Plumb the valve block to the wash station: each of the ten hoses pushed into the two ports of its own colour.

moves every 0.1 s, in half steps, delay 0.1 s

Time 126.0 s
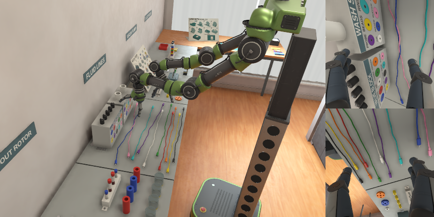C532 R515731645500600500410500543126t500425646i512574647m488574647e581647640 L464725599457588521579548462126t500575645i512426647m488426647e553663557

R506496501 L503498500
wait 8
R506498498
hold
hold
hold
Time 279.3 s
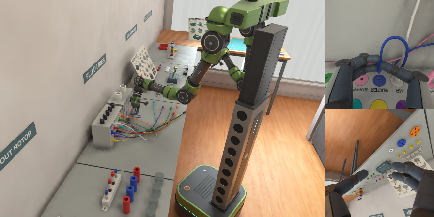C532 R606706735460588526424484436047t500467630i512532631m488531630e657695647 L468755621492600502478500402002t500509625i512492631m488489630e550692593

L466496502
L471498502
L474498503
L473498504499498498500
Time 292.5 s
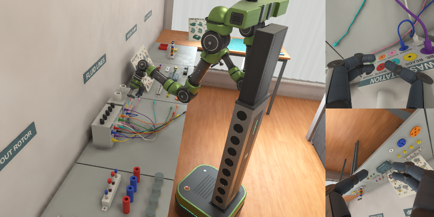C532 R606706735460588526424484437047t500467630i512532631m488531630e657695647 L469729641499599513428508431018t500518629i512483631m488483630e551691596

L531516662499580508500
L526532658499580508500
L517558647500580510500
L505580634502576509500
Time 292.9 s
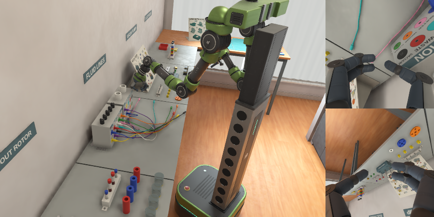C532 R606706735460588526424484436047t500467630i512532631m488531630e657695647 L474730666500599511406503467018t500518629i512483631m488483630e550689605

L493596610503566508500
L486602585505554506500
L484592556504538505500
L485572535504526502500
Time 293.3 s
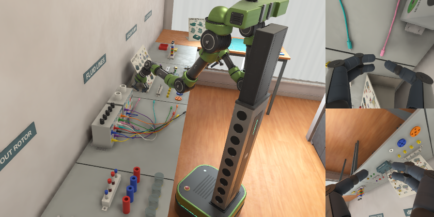C532 R606706735460588526424484436047t500467630i512532631m488531630e657695647 L473744686500599511400500505018t500518629i512483631m488483630e547684613

L489546519504516502500
hold
hold
hold
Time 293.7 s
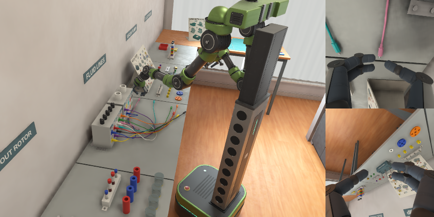C532 R606706735460588526424484436047t500467630i512532631m488531630e657695647 L471753691501599512401499517018t500518629i512483631m488483630e543682616

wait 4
L500498497
hold
L499498496
hold
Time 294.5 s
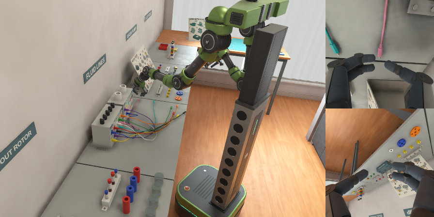C532 R606706735460588526424484436047t500467630i512532631m488531630e657695647 L471754691500599513401498517018t500518629i512483631m488483630e543682616

L500498497
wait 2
L500508497
L499522496
L497540492
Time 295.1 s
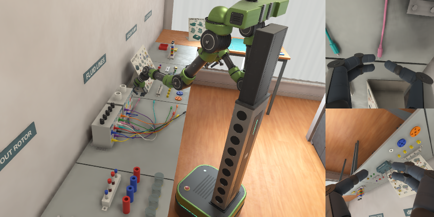C532 R606706735460588526424484436047t500467630i512532631m488531630e657695647 L471754691500599513401498517018t500518629i512483631m488483630e543682616

L497552492
L497554492
L498546494498500501500t500496500i500504500m500504500
L500530497t500495500i500505500
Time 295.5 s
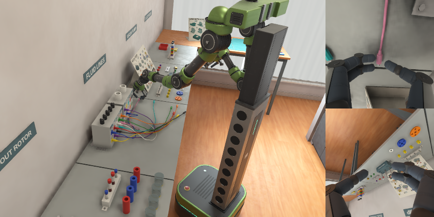C532 R606706735460588526424484436047t500467630i512532631m488531630e657695647 L470761690501599513401498517018t500518629i512483631m488483630e542680617

Li500505500m500505500
Lt500495500i500505500m500505500
Lt500500501i500502500m500505500
Lt500492495i500506497m500505497
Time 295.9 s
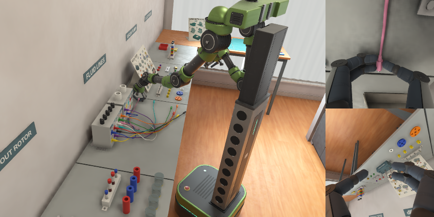C532 R606706735460588526424484436047t500467630i512532631m488531630e657695647 L470765689500599512401498517009t500514629i512488631m488487630e541679618

Lt500483487i500512492m500512492
Lt500477480i500518488m500516488
L500496497m500518488
L503482498500496500500t500482486
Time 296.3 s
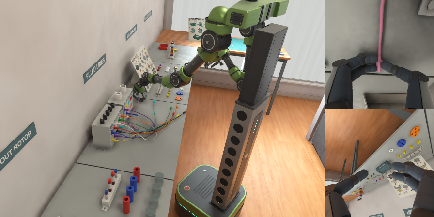C532 R606706735460588526424484436047t500467630i512532631m488531630e657695647 L470765689500599512401498517003t500509626i512489630m488489630e540679619

L506466495500490500500m500518489
L516448485500474500500
L525440470500458500500
L534442443500442500500
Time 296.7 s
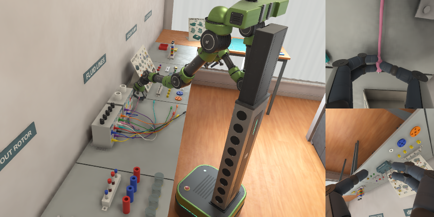C532 R606706735460588526424484436047t500467630i512532631m488531630e657695647 L471761689500599512401498512002t500508625i512489630m488489630e542681617

L541450416499430498500
L544464391499422498500
L540474374499420498500
L533484361499418498500
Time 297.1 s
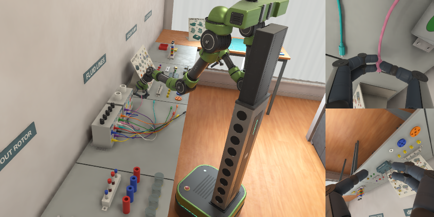C532 R606706735460588526424484436047t500467630i512532631m488531630e657695647 L475754680496599511401498483002t500508625i512489630m488489630e550687609

L524490356498418497500
L512494358498416497500
L500498362498416497500
L488502372498418497500
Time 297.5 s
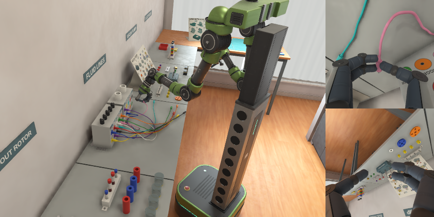C532 R606706735460588526424484436047t500467630i512532631m488531630e657695647 L480751657493599509421499438002t500508625i512489630m488489630e556692599

L478504382499420498500
L468510402499424498500
L461514426499432498500
L457516455499448498500
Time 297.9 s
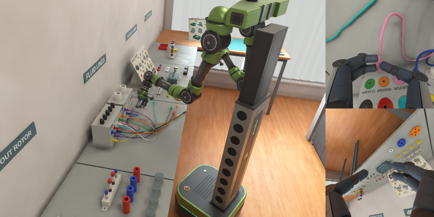C532 R606706735460588526424484436047t500467630i512532631m488531630e657695647 L478752638491599505455500411002t500508625i512489630m488489630e556693595

L459514477499464498500
L470508491
hold
L495500497500496500500
